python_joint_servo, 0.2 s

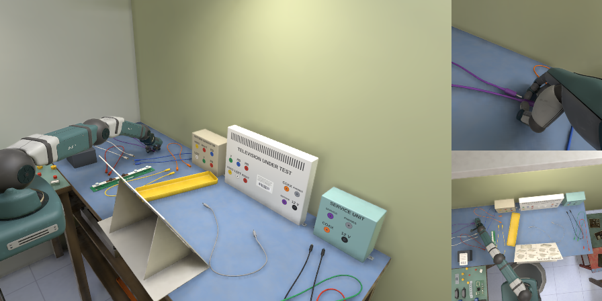R joints -31 87 30 19 39, 752 451 -3, 0 44 -90, 100 1 0, 0, tips 18 35 106, 19 55 108, 6 45 65. Torso joints 623. Base. Camera -24 -836 720, 66 62 -43, 70 -71 5
arm.servo_j([-0.537, 1.524, 0.517, 0.327, 0.682])
arm.gripper.move(0.000)
arm.move_thumb(0.018, 0.035, 0.106)
arm.move_index(0.019, 0.055, 0.108)
arm.move_middle(0.006, 0.045, 0.065)
torso.move(0.623)
base.move(0.000, 0.000, 0.000)

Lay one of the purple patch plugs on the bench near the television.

arm.servo_j([-0.523, 1.403, 0.717, 0.247, 0.682])
arm.move_thumb(0.018, 0.038, 0.105)
arm.move_index(0.020, 0.052, 0.106)
